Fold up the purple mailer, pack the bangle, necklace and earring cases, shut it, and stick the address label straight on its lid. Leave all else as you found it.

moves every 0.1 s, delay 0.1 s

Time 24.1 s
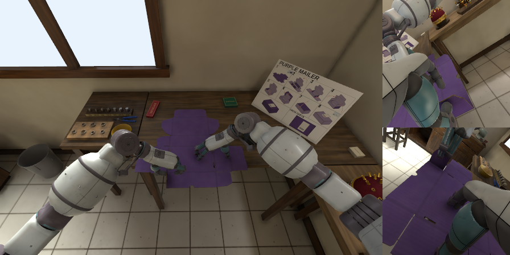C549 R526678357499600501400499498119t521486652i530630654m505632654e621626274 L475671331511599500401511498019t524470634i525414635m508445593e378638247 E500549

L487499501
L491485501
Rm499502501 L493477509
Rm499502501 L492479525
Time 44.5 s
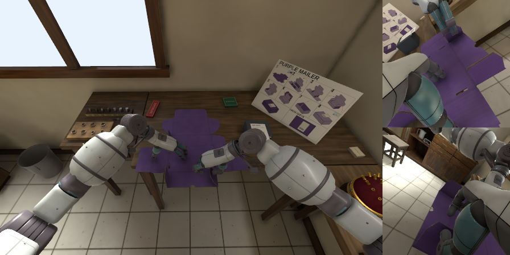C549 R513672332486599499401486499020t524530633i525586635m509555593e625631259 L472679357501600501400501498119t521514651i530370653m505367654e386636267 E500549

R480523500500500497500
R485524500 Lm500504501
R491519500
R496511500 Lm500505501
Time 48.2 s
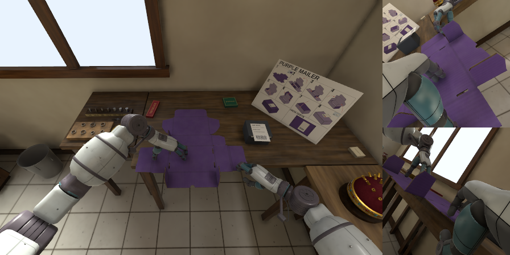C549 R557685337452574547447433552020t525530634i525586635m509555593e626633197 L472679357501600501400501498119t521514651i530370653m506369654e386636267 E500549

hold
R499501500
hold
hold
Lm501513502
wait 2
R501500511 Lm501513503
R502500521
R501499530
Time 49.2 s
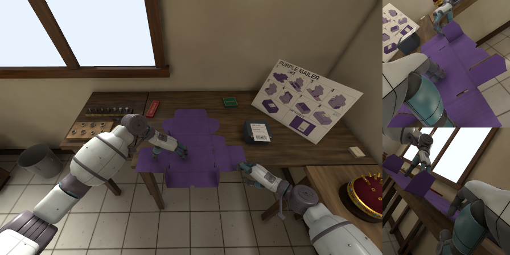C549 R557685340452574547447433552020t525530634i525586635m509555593e626634198 L472678357501600501400501498119t521514651i530370653m505369654e386636267 E500549

R499498529
R499491521499498499500e511494523
R499483510498497498500e523483518
R498473504497496496500e537468521
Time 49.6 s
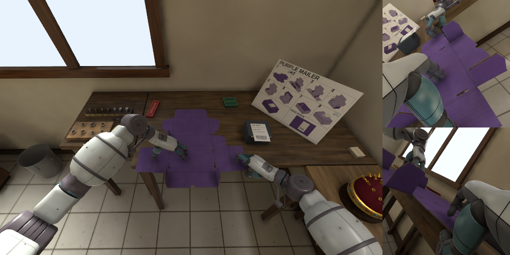C549 R557683349452575545446434552020t525530634i525586635m509555593e627635208 L472679357501600501400501498119t521514651i530370653m506369655e386636267 E500549

R493468501495494494500e546457529
R486459502493491491500e547451539 Lm501513502
R479457501491490489500t499501499e539453544
R470456501490490487500e521470544
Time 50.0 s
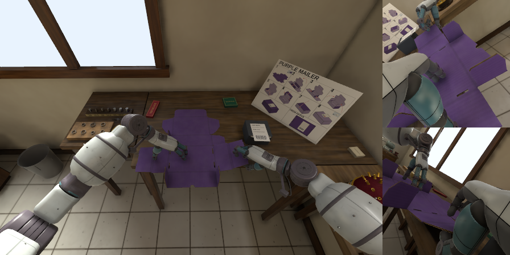C549 R552668349457584533433446550020t524530634i525586635m509555593e647615224 L472679357501600501400501498119t521514651i530370653m506370655e385636267 E500549

R463460500490490486500e504489544
R456468499490490486500e491505546
R454474500491490487500
R454482500493491488500
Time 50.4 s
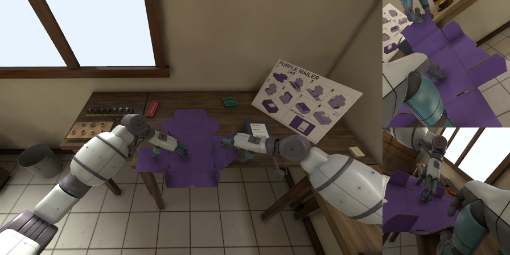C549 R537655348471594516417467545020t523530633i525586635m509555593e646614242 L472679357501600501400501498119t521513651i530370653m506370655e386636267 E500549

R459488501494492490500
R473494500496495494500t502501499m499499500
R490498501t502502499
R515503500500502502500
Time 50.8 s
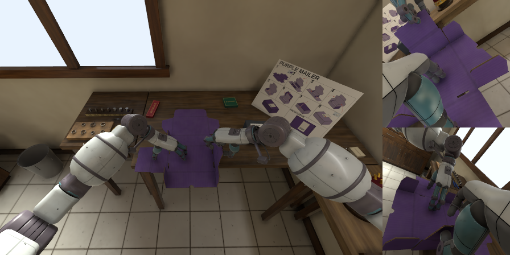C549 R527652347480597510411478540021t524529634i525586635m508555593e640618254 L472678357501600501400501498119t521513651i530370653m506375655e386636267 E500549

R535506499502504505500 Lm500506501
R543509494503504506500 Lm500504501
R538510487502502506500t501502499 Lm500503501
R528506480501502504500t501501500 Lm500501501
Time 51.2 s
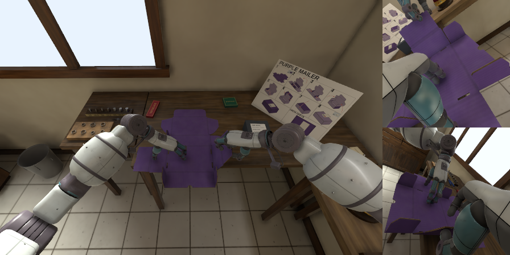C549 R540654345474595514415470543019t524531633i525586635m508554593e648610242 L472678357501600501400501498119t521513652i530370653m506377654e385636267 E500549

R519502475501505501500t500499500 Lm500499502
R505502475501510500500 Lm500498502
R492503478501515501500 Lm500498502
R482505479502519503500 Lm500497501
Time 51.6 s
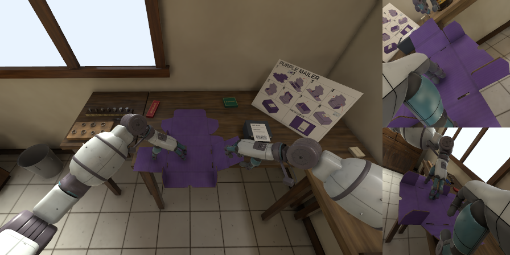C549 R544655335474595518421468553019t525530633i525586635m508554593e654604230 L472678357501600501400501498119t521513652i530370653m506375655e385636267 E500549

R479504479503521503500 Lm500496501
R478506478503522503500 Lm500495501
R478507479504524502500e444560438 Lm500494501
R477509480504525502500e437555438 Lm500493501
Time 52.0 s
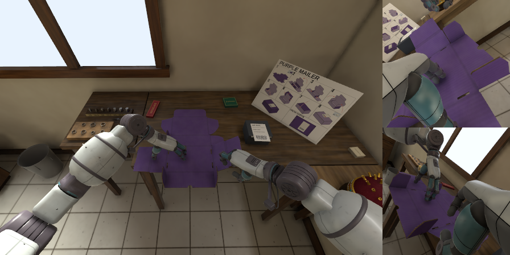C549 R535657327477593529442463572019t524530633i525586635m508554593e639624209 L471678357501600501400501498119t521513652i530370653m506374655e385636267 E500549

R476512485506525502500e429550440
R474517489507525502500e418547441 Lm500492500
R473522492507524502500e411541444 Lm500491500
R472524496508523502500e407533448
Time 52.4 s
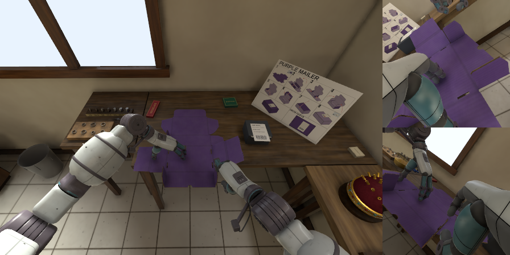C549 R527662323484590542467455583019t524530633i525586635m508554593e618638192 L471679357501600501400501498119t521513652i530370653m506374655e385636267 E500549

R472526500509521502500e404525453 Lm500490499
R474532501508519501500e411516461 Lm500489499
R477541501507517501500e424509471
R484543502505512500500e455504487
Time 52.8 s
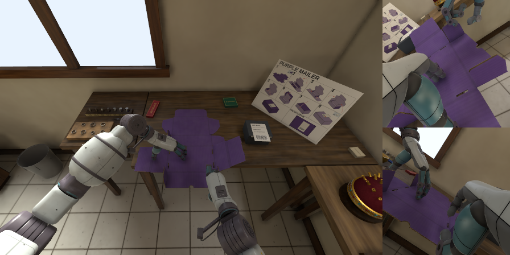C549 R517674323496583555494445583019t524530633i525586635m508554593e577649171 L471679357501600501400501497119t521513652i530370653m506368654e386636267 E500549

R491541501e486502499
R498527507501501500500e501504509 Lm499495500
R501516513e503506514 Lm499497500
R500505519499500500500e505509522 Lm499499501
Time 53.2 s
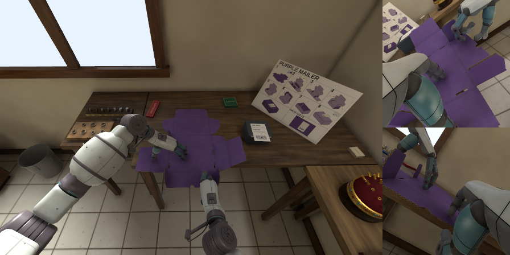C549 R514685324499582558498442582019t524530633i525586635m508554593e572650171 L471679357501600501400501498119t521514651i530370653m506366654e385636267 E500549

R499500521496500500500e509510528
R500495517494500500500e513509528 Lm500499501
R501488511493500500500e515506525 Lm500500501
R501482507491500500500e517505526 Lm500501501
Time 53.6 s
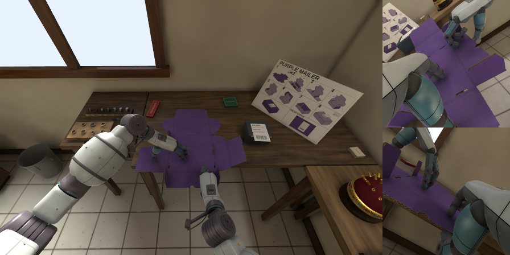C549 R515685330499585553499447585019t524530633i525586635m508554593e575653180 L472679357501600501400501498119t521514651i530370653m506366654e386636267 E500549

R500479506488500500500e515506533
R499477511485500500500e511509542 Lm500502501
R499476516484500500500t500502499e504510549
R498476521484500500500e497511554 Lm500503502
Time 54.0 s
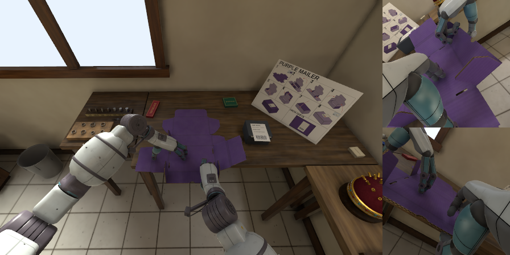C549 R514676334499593536498464593021t524529634i525586635m508554593e581657197 L472679357501600501400501498119t521514651i530370653m505367654e385636267 E500549

R498480524484500500500t500503499e491511557 Lm500504502
R498485523486500500500
R498490520490500500500 Lm501505502
R499494514494500500500t501504498
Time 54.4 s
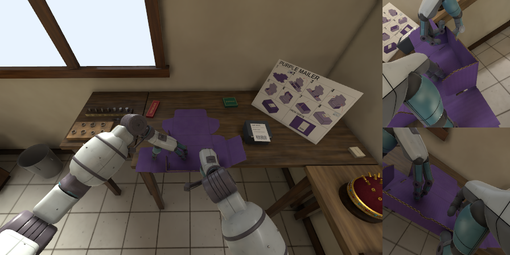C549 R514671341500598520498480598021t523528634i525586635m508554593e578660216 L472679357501600501400501498119t521514651i530370653m505367654e386636267 E500549

R500497508 Lm501506502
R500500498t501505498 Lm501507502
R500502488t501505498
R500504480t501505498 Lm501508502
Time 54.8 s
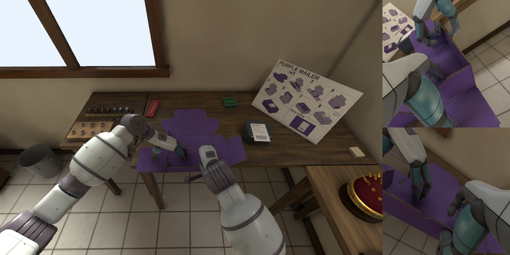C549 R514670340499598517498483598019t524530633i525586635m508554593e578660216 L472679357501600501400501498119t521514651i530370653m505367654e386636267 E500549

R501505476 Lm502508502
R501496480499498500500 Lm502509502
R502481490498494499500e515497506
R504467510497486499500t500501500e526495538 Lm502510502
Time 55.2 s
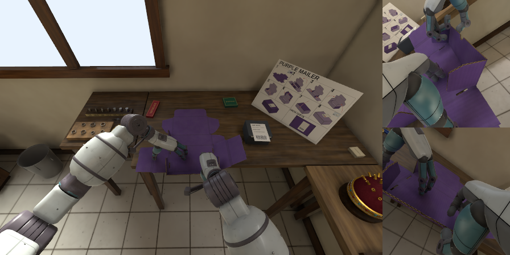C549 R514668333499599517494483598016t525533632i525586635m508554593e581659211 L472679357501600501400501497119t521514651i530370653m505367654e386636267 E500549

R506462529495478499500t500499500e537490567
R509467543494471499500t500497501 Lm502511502
R512477548495467500500 Lm503511502
R514487549497465501500
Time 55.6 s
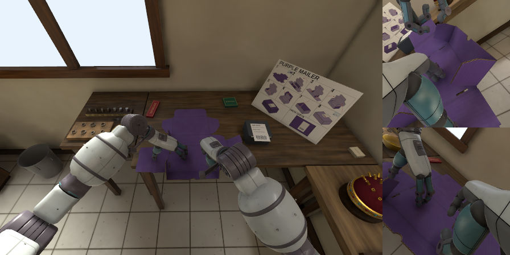C549 R517656345497599510459490591018t524531633i525586635m508554593e597652238 L472679357501600501400501497119t521514651i530370653m506368654e386636267 E500549

R514492548499465501500 Lm502511502
R514495547500465501500 Lm502512503
R514496548499466502500e522467554
R514496549499466502500e510469555 Lm502512503
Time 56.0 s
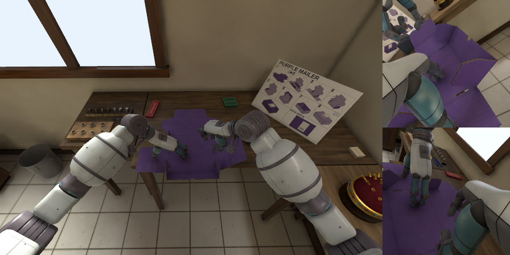C549 R522654364493600506422491562019t525531633i525586635m508554593e612638261 L472679357501600501400501497119t521514651i530370653m506368654e385636267 E500549

R513496549499466502500e499471557
R516502547500465501500e493472556 Lm502513502
R520510544500466501500e486474553
R526524533500471501500
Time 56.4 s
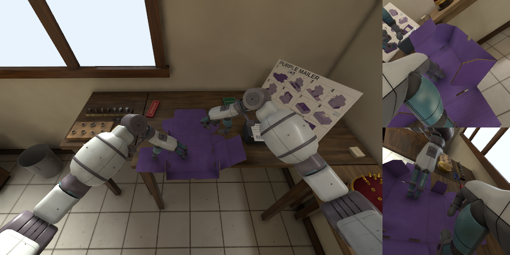C549 R529655382490599502402490519019t525531633i525586635m508554593e610627283 L472679357501600501400501497119t521514651i530370653m506368654e386636267 E500549

R530538518500480500500 Lm502513502
R527546504500489499500 Lm502514502
R519543500500495499500
R510536500
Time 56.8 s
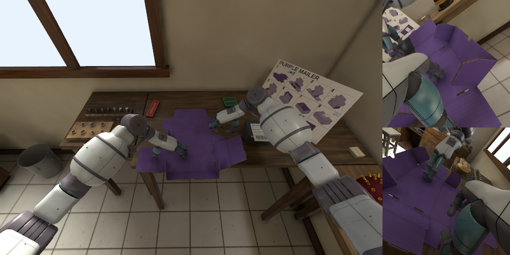C549 R539671386489599499401489499019t525531633i525586635m508554593e607626287 L472679357501600501400501497119t521514651i530370653m506369654e385636267 E500549

R503532500
R500522500 Lm502513503
R500510501
R500502501 Lm502514503
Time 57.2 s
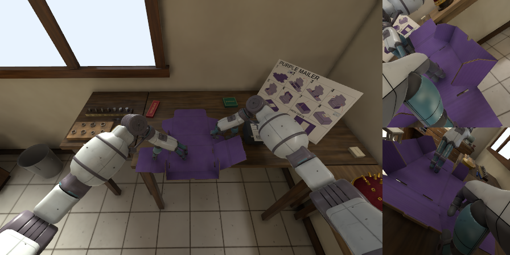C549 R540680386489599499401489499019t525531633i525586635m508554593e606628286 L472679357501600501400501497119t521514651i530370653m506369654e386636267 E500549

hold
R499501500500499500500
hold
R499500501500500500500
hold
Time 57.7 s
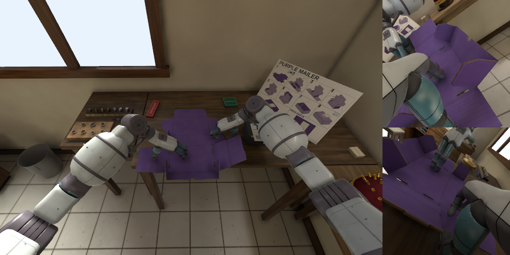C549 R540680386490599500401490498019t525531633i525586635m508554593e606628286 L472679357501600501400501497119t521514651i530370653m506369655e386636267 E500549

hold
Lm501514502
hold
R500504502
R501509504500499500500
R501511505
R500510503
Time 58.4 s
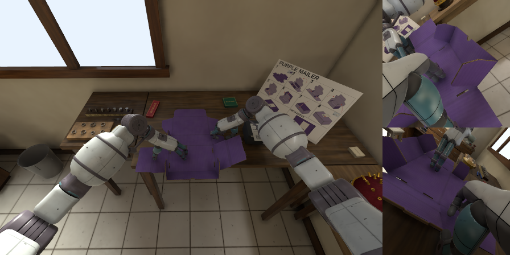C549 R541682387489599500401489498019t525531633i525586635m508554593e605628287 L472679357501600501400501497119t521514651i530370653m505369655e386636267 E500549

R500506501
R500504500
hold
Rt500499501
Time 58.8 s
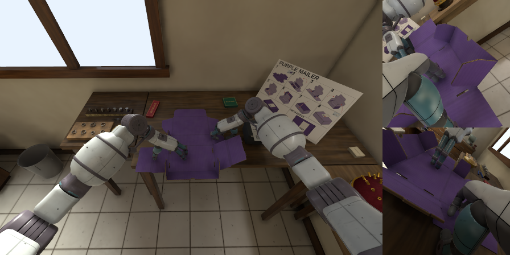C549 R541684388490599500401489497018t524531632i525586635m508554593e604628288 L472679357501600501400501497119t521513651i530370653m505370655e386636267 E500549

hold
hold
R497503500t500499502
R495502500 Lm502511501
R492502500 Lm502510501
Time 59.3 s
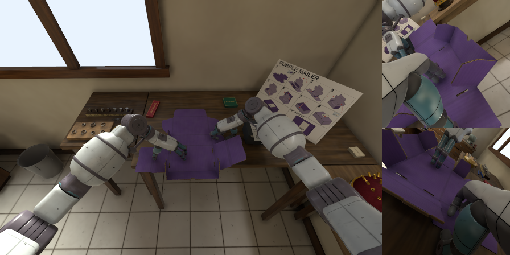C549 R540684387490599500401490497019t524530633i525586635m508554593e604628288 L472679357501600501400501497119t521513651i530370653m506372655e386636267 E500549

R492503500t500499501
R494503500 Lm502509502
R497502500 Lm502507502
R498500500 Lm502506502
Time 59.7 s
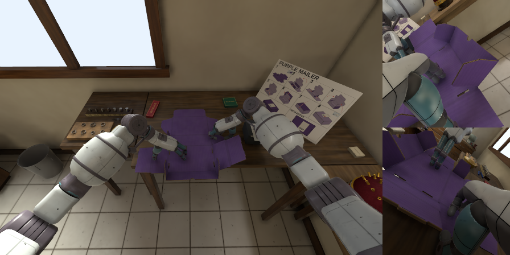C549 R538683387490600500401490498021t524529634i525586635m508554593e603628288 L472679357501600501400501497119t521513652i530370653m506374654e386636267 E500549

R498497500t500501500 Lm501505502
R497491501t500502499 Lm501504503
R496486501
R494482500t500504498 Lm500503503
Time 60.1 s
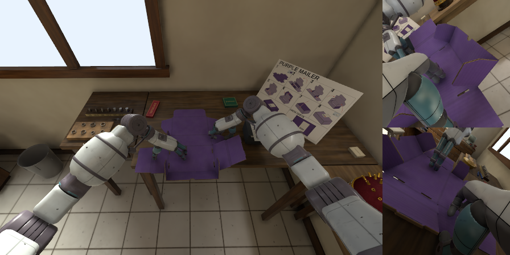C549 R538680387490599500401490498022t524528635i525586635m508554593e604628288 L472678357501600501400501497119t521513652i530370653m507373655e385636267 E500549

R491482500
R488482500 Lm500502501
R485483500t500505498 Lm500501501
R482486500 Lm500500501
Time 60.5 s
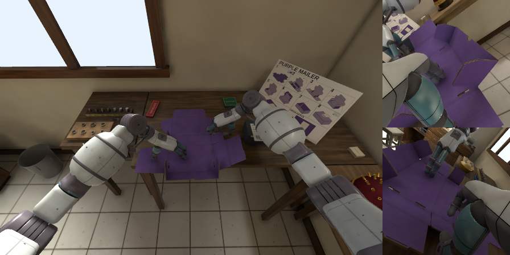C549 R534672387490599500401490498021t524528633i525586635m508554593e604627289 L472679357501600501400501498119t521513652i530370653m506373655e385636267 E500549

R482489500t500505499 Lm500500501
R487495500 Lm500499501
Rt500504500 Lm500499501
Lm500499501
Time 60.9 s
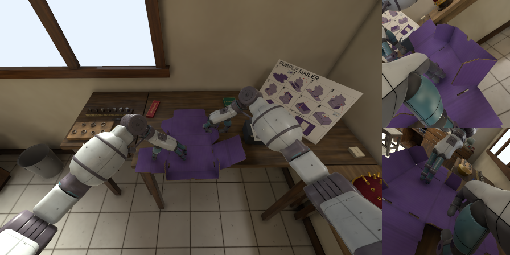C549 R530668387490599500401490498018t524532632i525586635m508554593e603626291 L472679357501600501400501498119t521513652i530370653m506372655e386636267 E500549

Rt500502501 Lm500498501
hold
Rt500500502
Rt500499502 Lm500497500
hold
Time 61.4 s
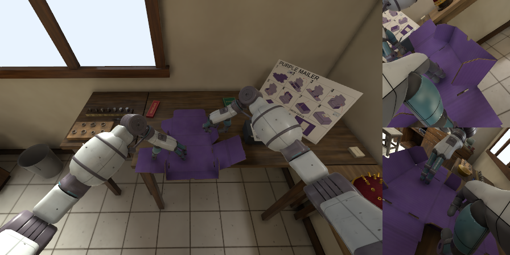C549 R530668387490599500401490498017t524533632i525586635m508554593e603626291 L472679357501600501400501498119t521513652i530370653m506372655e385636267 E500549

Rt501499502 Lm500496500
Rt501499502 Lm500496501
hold
Lm500496501
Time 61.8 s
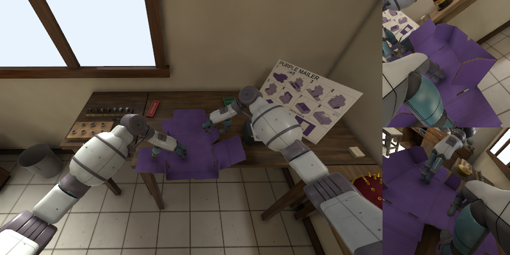C549 R530668387490599500401490498019t524531633i525586635m508554593e603626291 L471679357501600501400501498119t521513652i530370653m506371654e385636267 E500549

Rt500500501 Lm500495501
hold
hold
hold
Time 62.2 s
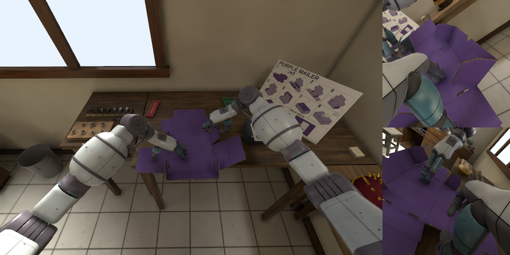C549 R530668387490599500401490498020t524529634i525586635m508554593e603626291 L471679357501600501400501498119t521513652i530370653m506371655e385636267 E500549

Lm500494500
hold
Rt500502500
hold
Lm499493500
R505504501500500505500
R514505501499499511500
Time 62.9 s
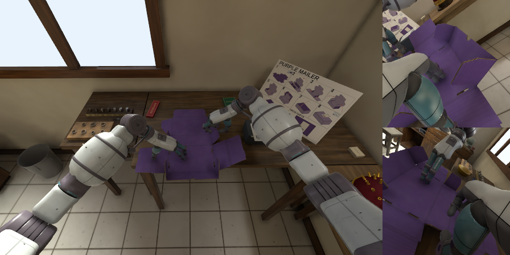C549 R530668387490599500401490497020t524530633i525586635m508554593e603627290 L471679357501600501400501498119t521513652i530370653m506371655e385636267 E500549

R523512501499499515500
R526520502499499515500
R521528501499500510500
R512528501500500503500t500499499
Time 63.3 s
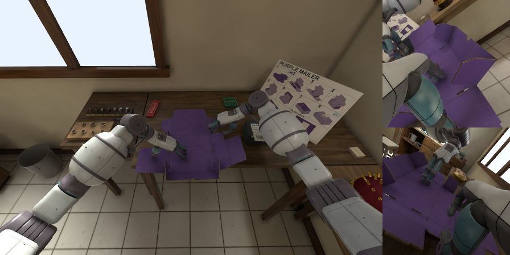C549 R538673387471596499404471496018t524531634i525586635m508554593e604629286 L471679357501600501400501498119t521513652i530370653m506369654e385636267 E500549

R501522501
R495514501t500499500
R490506500500500500500
R486501499500500501500
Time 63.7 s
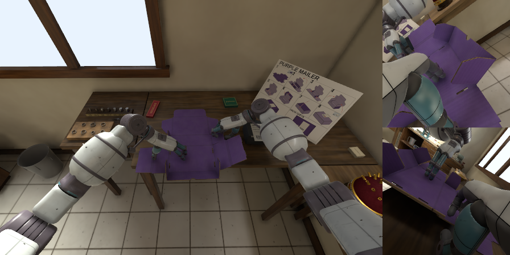C549 R538680388470596499405470496019t524530633i525586635m508554593e602631286 L472679357501600501400501498119t521513652i530370653m506369654e386636267 E500549

R483491500
R482481500500500499500
R479476501500500496500
R476480500500500493500
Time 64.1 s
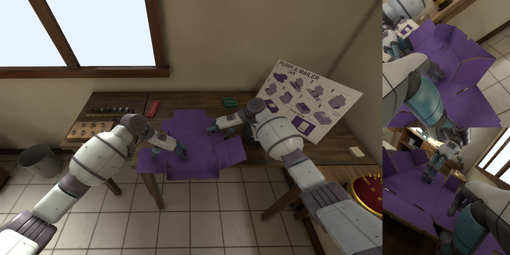C549 R531675387471596499404471496020t524530634i525586635m508554593e600631287 L471679357501600501400501498119t521513651i530370653m506369655e385636267 E500549

R472487500500500492500 Lm499496500
R469492500500500492500t500501499
R467499499500500493500
R467506499500500494500
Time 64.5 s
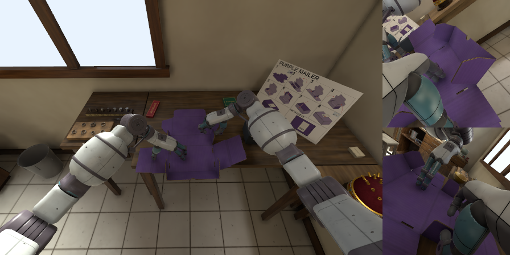C549 R520670387482598500402482496020t524530633i525586635m508554593e596630291 L471679357501600501400501498119t521513651i530370653m506369654e385636267 E500549

R471513499500500495500
R473517500500500495500
R479520500
R484520500
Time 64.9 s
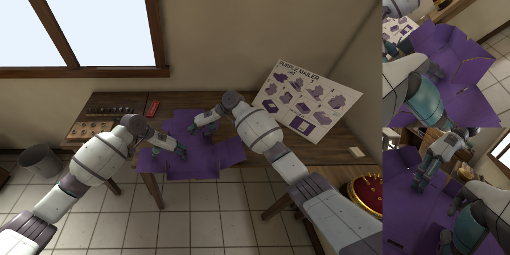C549 R509675386489599500401489496019t524530633i525586635m508554593e589631294 L471679357501600501400501498119t521513651i530370653m506369654e386636267 E500549

R491518500 Lm500497500
R495513501
R498506501500500500500
R500501501
